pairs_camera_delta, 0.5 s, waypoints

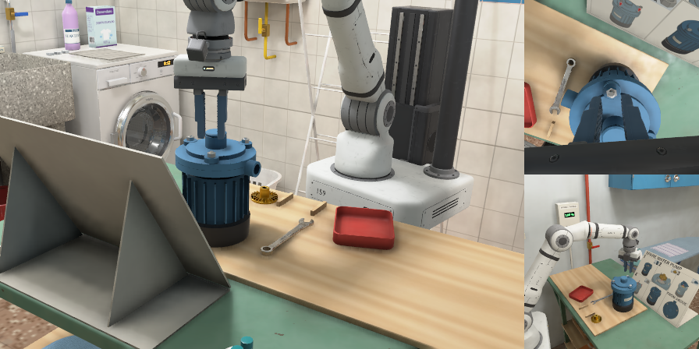R -84 -73 942, -2 94 35, -100 -4 4, 21. Base. Camera 493, 3 -94 -35

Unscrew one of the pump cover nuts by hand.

position x=-1 y=+29 z=+11 rotation rx=+0.5 ry=-0.9 rz=+0.1 | base forward=+0 left=+0 turn_left=+0.0
